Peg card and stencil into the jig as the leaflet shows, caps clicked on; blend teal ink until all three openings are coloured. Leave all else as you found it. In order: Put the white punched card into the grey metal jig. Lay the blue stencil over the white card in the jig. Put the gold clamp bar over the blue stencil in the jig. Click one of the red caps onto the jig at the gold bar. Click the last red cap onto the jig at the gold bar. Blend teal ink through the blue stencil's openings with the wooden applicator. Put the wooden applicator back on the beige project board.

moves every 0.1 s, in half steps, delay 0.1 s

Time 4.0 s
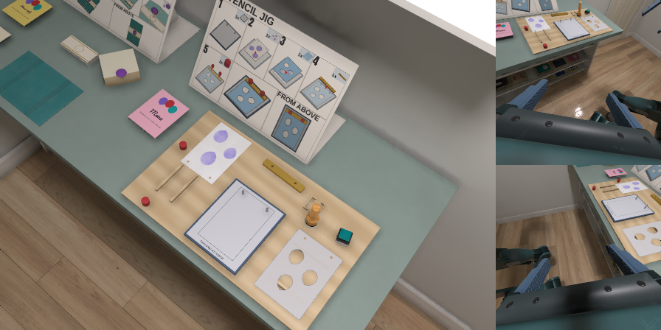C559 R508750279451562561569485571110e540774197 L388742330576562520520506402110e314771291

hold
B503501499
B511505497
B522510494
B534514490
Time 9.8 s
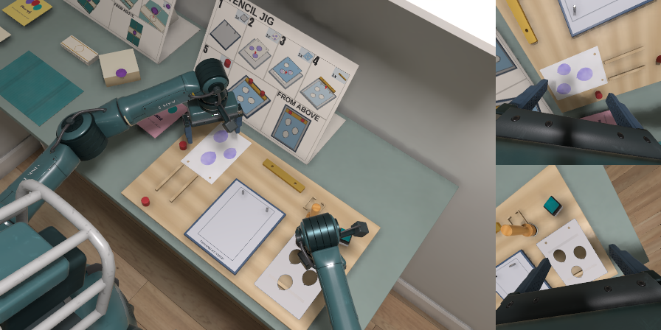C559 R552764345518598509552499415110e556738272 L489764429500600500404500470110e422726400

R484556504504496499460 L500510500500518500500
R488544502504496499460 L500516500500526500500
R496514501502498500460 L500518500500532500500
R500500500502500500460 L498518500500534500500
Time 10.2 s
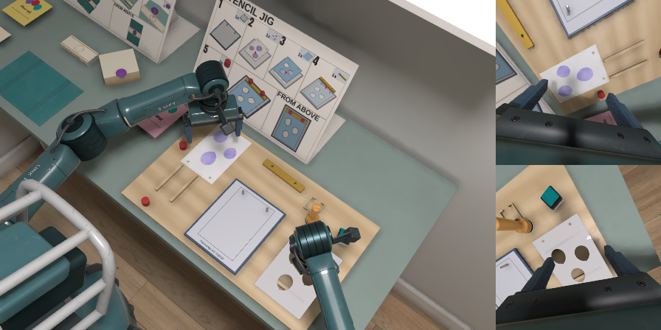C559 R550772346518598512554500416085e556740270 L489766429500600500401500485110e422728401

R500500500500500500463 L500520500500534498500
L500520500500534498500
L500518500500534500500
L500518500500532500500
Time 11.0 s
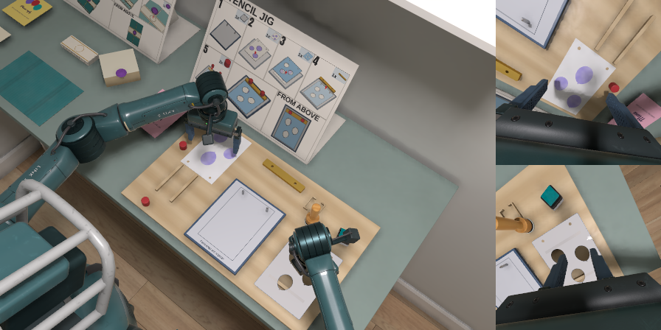C559 R550772346518598512554500416044e556740270 L489775429500600500407500536110e420732402

L500518500500532498500
L500520500500530498500
L498522500500528500500
L500522500500518500500
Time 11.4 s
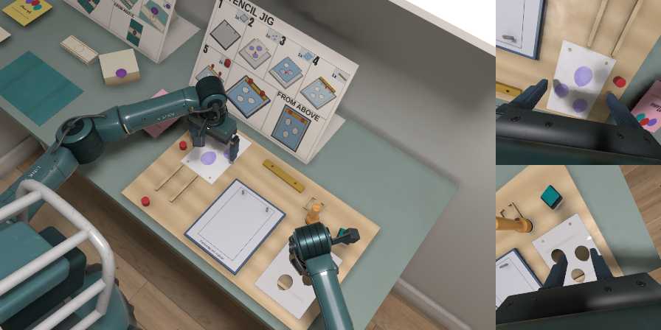C559 R550772346518598512554500416044e556740270 L489779429501600500418501557110e419734402

L500518500
L500512500
hold
hold
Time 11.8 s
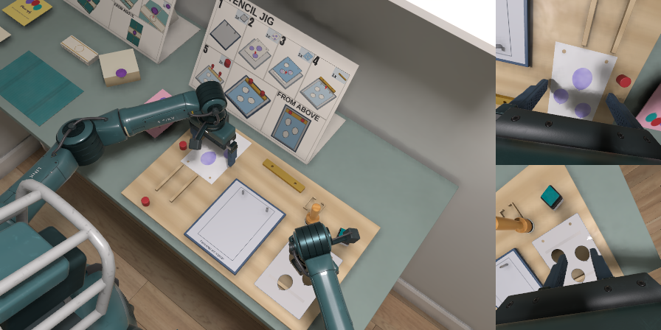C559 R550772346518598512554500416044e556740270 L489782429501600500421501562110e419736402

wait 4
L500500498
hold
hold
hold
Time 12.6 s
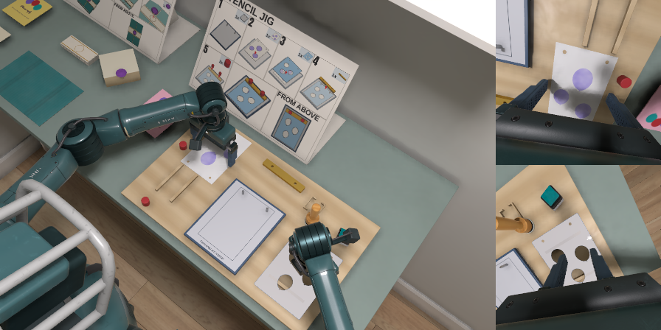C559 R550772346518598512554500416044e556740270 L489782428501600500421501562110e419736403

L498510500498500498500
L498520500495500497500
L498522500
L500516500
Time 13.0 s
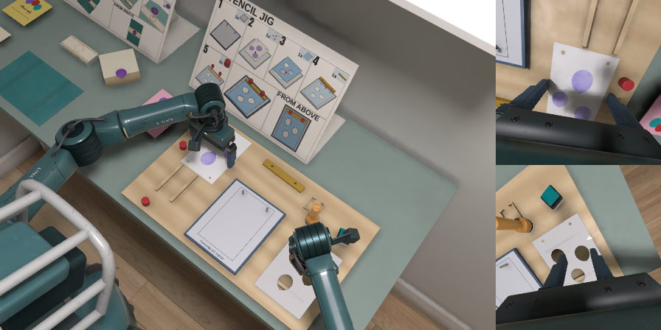C559 R550772346518598512554500416044e556740270 L489785429502600498421503562110e418738403

L502508498
L505506495
L509506493498500498500
L511506490
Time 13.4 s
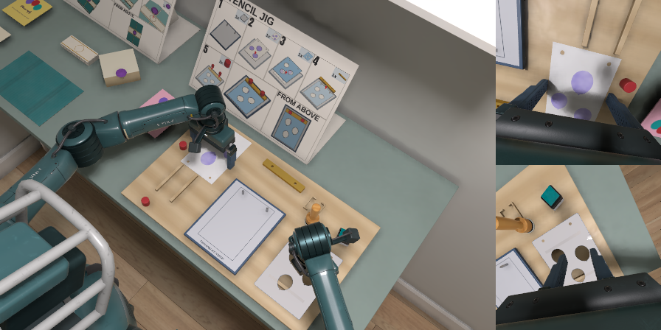C559 R550772346518598512554500416044e556740270 L489786429502600499421502561110e418737403

L509508491500502500500
L507510493503502504500
L505508495
hold
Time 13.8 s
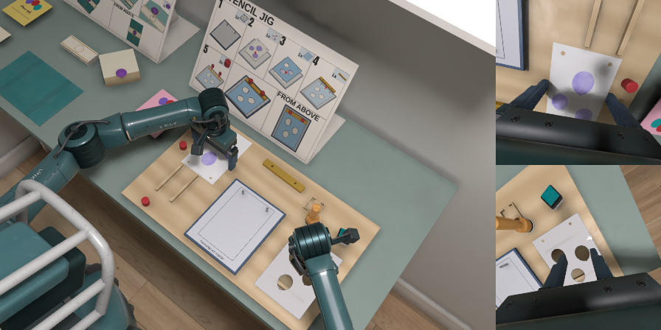C559 R550772346518598512554500416044e556740270 L490786428500600501421499562110e420737402

hold
R500500502
L502508498498500500494
hold
hold
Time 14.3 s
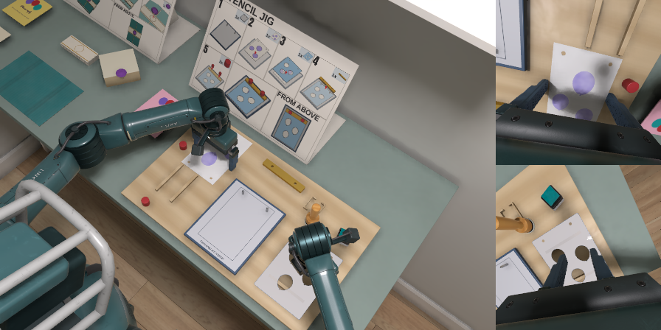C559 R550772346518598512554500416044e556740270 L490786428499600501421499562105e420737402

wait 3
L502490500
L502472500
L500456500
L498456498
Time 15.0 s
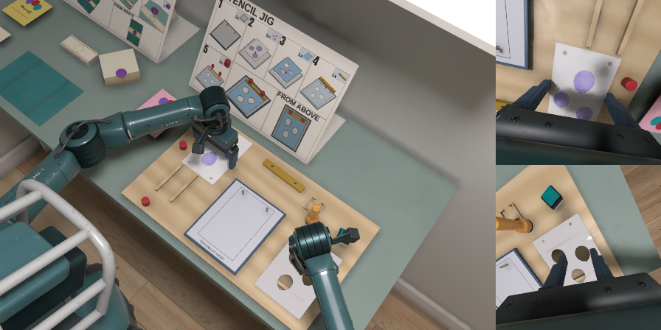C559 R550772346518598512554500416044e556740270 L490782428500600500421500562104e420734402

L500474500
hold
hold
hold
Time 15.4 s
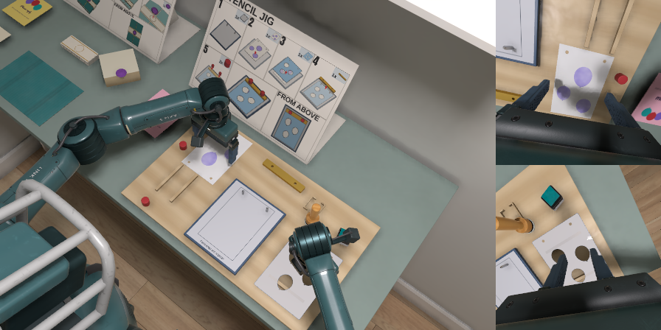C559 R550772346518598512554500416044e556740270 L490777428500600500421500562104e421733402

L498514500500500498506
L498528502497500496500
L497534507495500495500
L497532507
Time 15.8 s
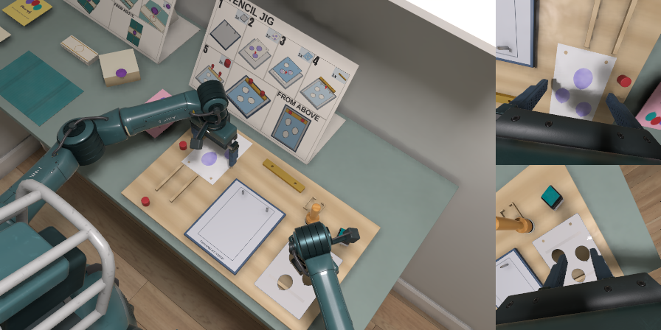C559 R550772346518598512554500416044e556740270 L490782428502600498421503562110e419735402

L496524503
L500514500500500498500
L504508497
L505504495
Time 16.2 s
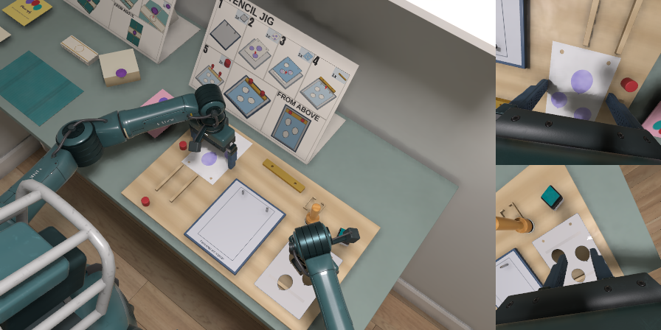C559 R550772346518598512554500416044e556740270 L489785429503600498421504561110e418737403

L509504493
L511504490
L507506493500500502500
L503508495503500506500
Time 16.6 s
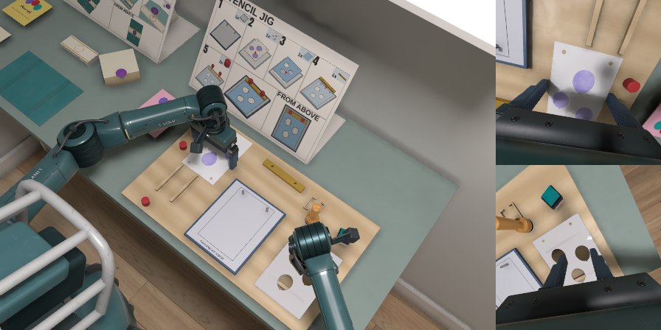C559 R550772346518598512554500416044e556740270 L490786428502600499421502561110e420737402

hold
hold
hold
L502504498500502500493
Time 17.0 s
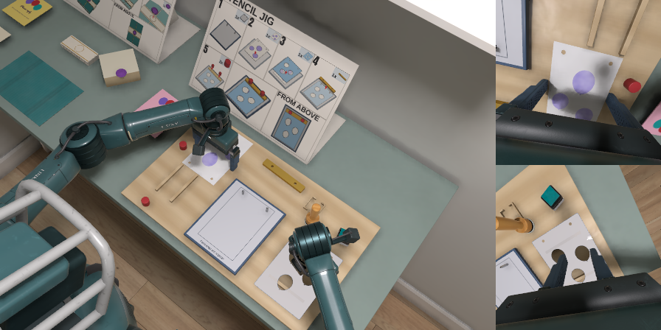C559 R550772346518598512554500416044e556740270 L490786428500600500421500561110e420737402

hold
hold
hold
hold
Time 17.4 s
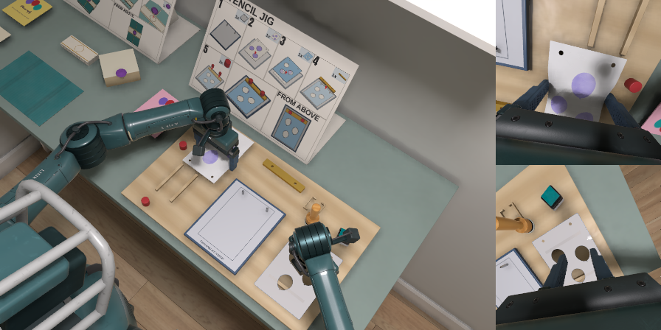C559 R550772346518598512554500416044e556740270 L491786427500600500422500562104e420737401

hold
L500486500
L500468500
L500456500
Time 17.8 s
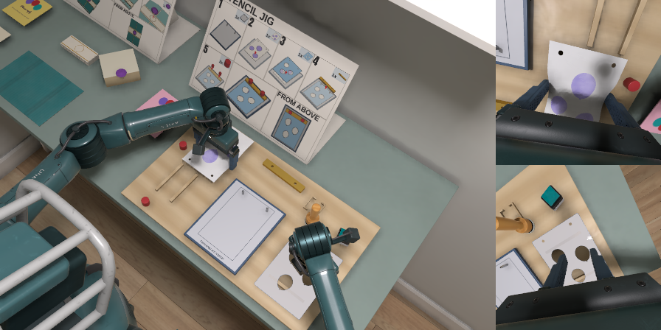C559 R550772346518598512554500416044e556740270 L491783428500600500421500562104e421735402

L500460500
L500476500
hold
hold
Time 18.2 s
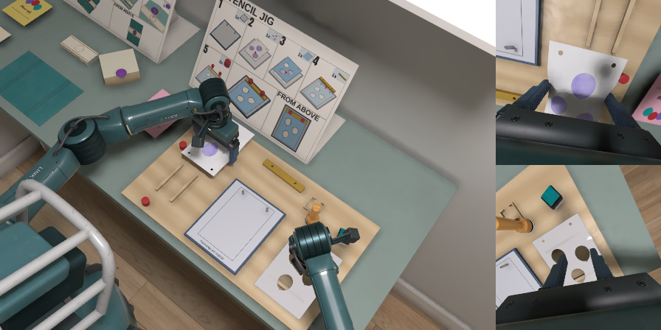C559 R550772346518598512554500416044e556740270 L491777428500600500421500562104e421732401

hold
hold
hold
L500502500
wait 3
L500500500500476500500
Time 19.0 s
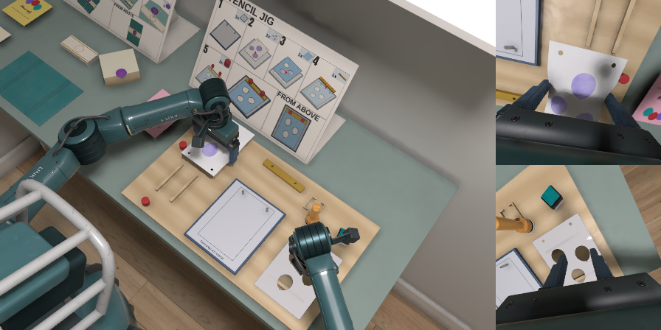C559 R550772346518598512554500416044e556740270 L491778428500600500422500562104e421732401

L500500500500448500500
L500500500500424500500
L500500500500408500500
L500500500500400500500e504508499
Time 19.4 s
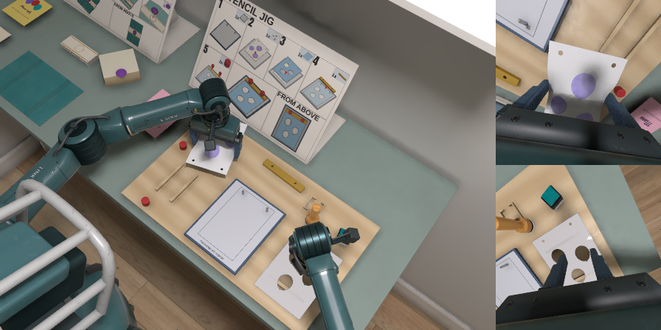C559 R550772346518598512554500416044e556740270 L491778428500600500401500514104e421733401

L500500500500398500500
L500500500500398500500
L500498500500398500500
L500500500500398502500
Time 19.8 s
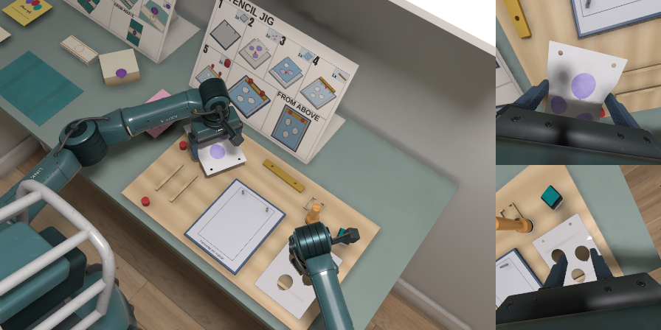C559 R550772346518598512554500416044e556740270 L491777428500600500419500441104e421734401

L500502500500400502500
L500500500500398500500
L498500500500400500500
L500500500500418500500
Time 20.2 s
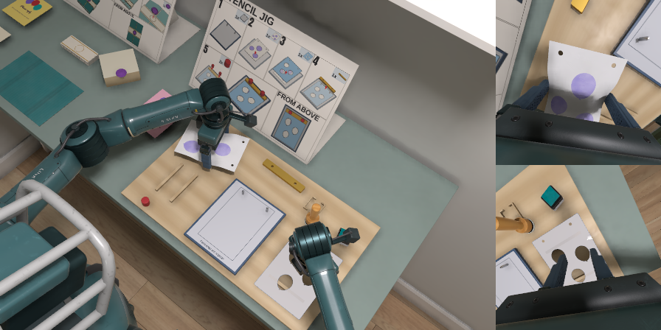C559 R550772346518598512554500416044e556740270 L491778428500600500483500402104e422734401

L502500498500438500500e502510498
L505500483500458502500
L513498464499470504500
L520496444497472507500
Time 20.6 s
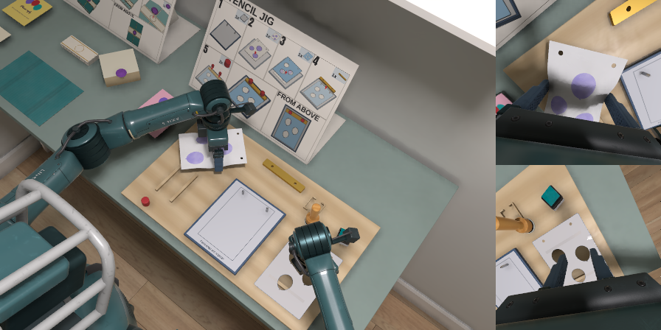C559 R550772346518598512554500416044e556740270 L492777424499600499519499402104e423736400

L524498432497468507500
L525498427497466507500
L525496425497464507500
L525496425497464507500e524486482
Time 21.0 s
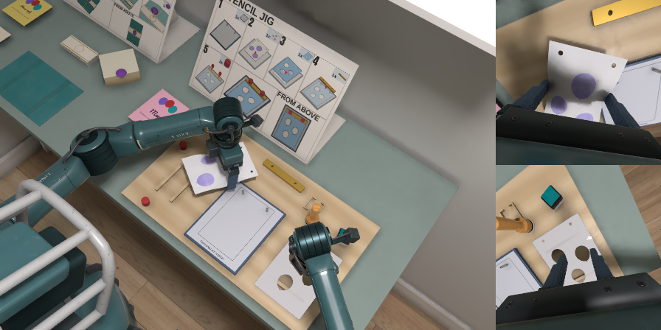C559 R550772346518598512554500416044e556740270 L498777408495600496543499410104e428737396

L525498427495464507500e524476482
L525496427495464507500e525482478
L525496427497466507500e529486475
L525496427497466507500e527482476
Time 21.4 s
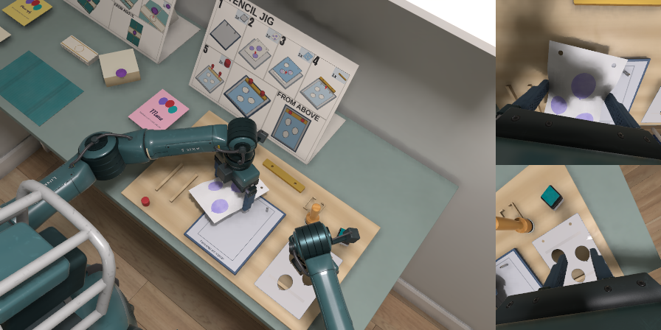C559 R550772346518598512554500416044e556740270 L503776392492599491566499425104e434733391

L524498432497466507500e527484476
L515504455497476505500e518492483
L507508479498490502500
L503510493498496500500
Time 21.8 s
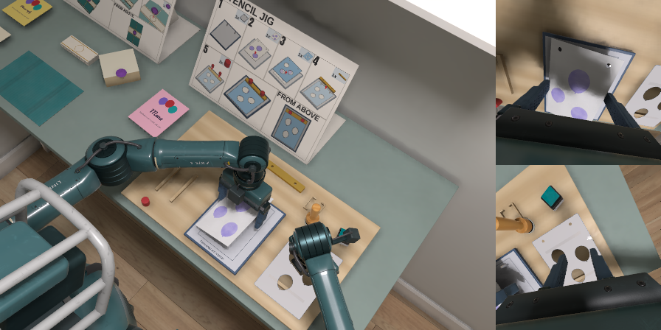C559 R550772346518598512554500416044e556739270 L507777382490599488578500437103e438731387

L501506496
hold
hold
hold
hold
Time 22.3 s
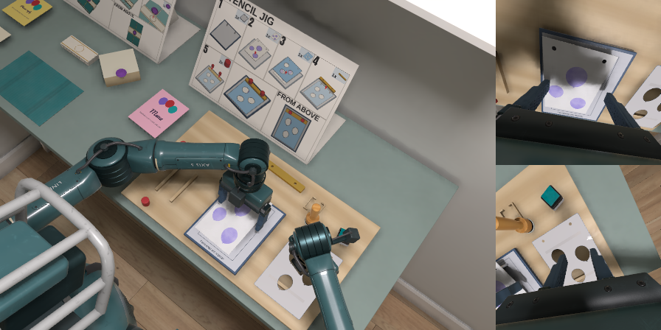C559 R550772346518598512554500416044e556739270 L507777381490599487578500438103e438731388

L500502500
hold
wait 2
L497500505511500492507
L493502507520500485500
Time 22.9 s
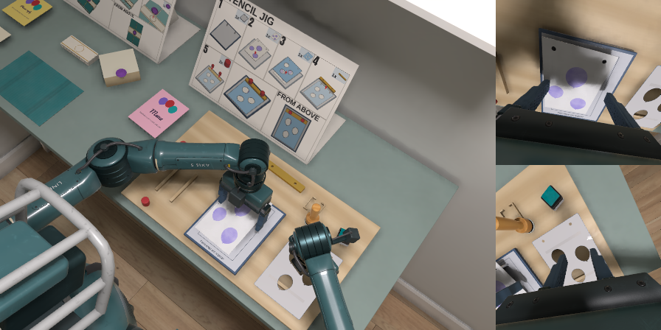C559 R550772346518598512554500416044e556739270 L507778382491599488578500438103e437731389

L491502509524502482500
L493504509524502482500
L495506507520502487500
L498512502517502493500
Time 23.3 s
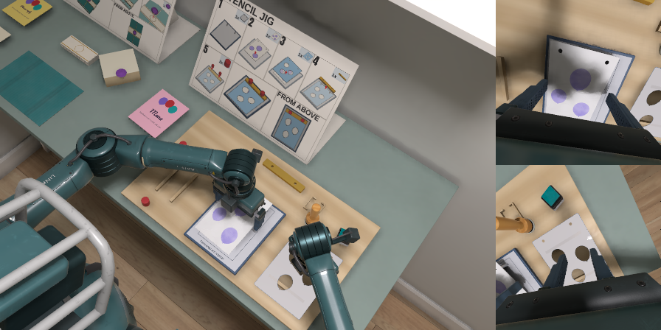C559 R550772346518598512554500416044e556739270 L505779383504600506578501437110e430731395

L500512500512502498500
L500512500
L496508503
L495502505
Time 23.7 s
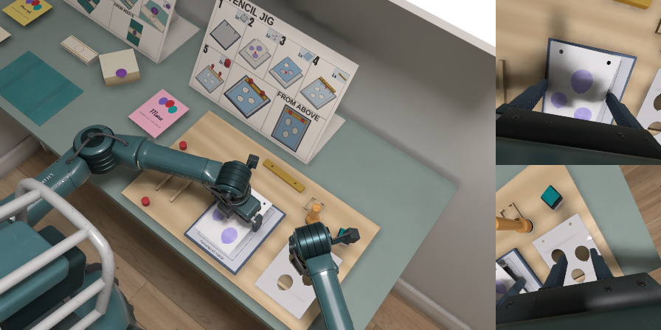C559 R550772346518598512554500416044e556739270 L505781384505599513577504436110e430731395

L493500507
L493500505
L496502503497500496500
L500504500495500495500
